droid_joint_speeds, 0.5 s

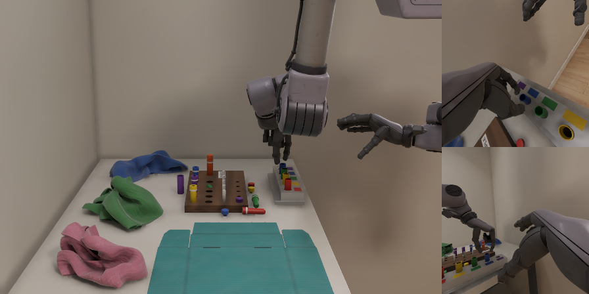R joints 16 -7 59 91 -66 -66, 489 60 132, -6 89 -44, 70 36 62, 96, tips 15 -12 123, 26 105 124, 5 106 125, -16 106 122, -40 102 103. L joints 1 6 95 23 -63 -28, 479 257 80, 0 -1 -100, -90 44 -1, 15, tips 15 -25 125, 22 -68 126, 5 -43 74, -11 -40 66, -27 -38 59. Torso joints 708. Base. Camera -1129 424 533, 97 0 -25, 0 -100 0

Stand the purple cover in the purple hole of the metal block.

[0.00, 0.00, 0.00, 0.00, 0.00, 0.00, 0.00, 0.000, 0.000, 0.000, 0.000, 0.000, 0.000, 0.000, 0.000, 0.000, 0.000, 0.000, 0.000, 0.000, 0.000, 0.000, -0.19, 0.62, 0.05, 0.49, 0.21, 0.18, 0.84, 0.000, 0.000, 0.000, 0.000, 0.000, 0.000, 0.000, 0.000, 0.000, 0.000, 0.000, 0.000, 0.000, 0.000, 0.000, 0.000, 0.000, 0.000, 0.000]
